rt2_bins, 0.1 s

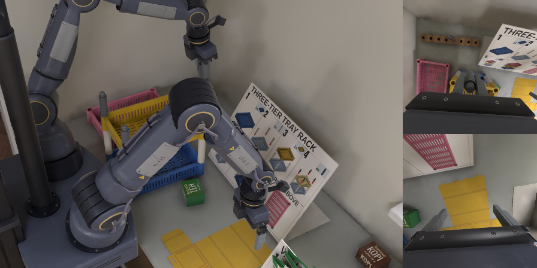R 418 -327 107, 0 0 -100, -15 -99 0, 110. L 559 114 314, 18 0 -98, 3 -100 0, 22. Base. Camera -212 -965 1238, 43 61 -67, 83 -55 4

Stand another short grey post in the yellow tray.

0 128 128 128 128 128 128 0 118 112 132 128 128 128 255 128 128 128
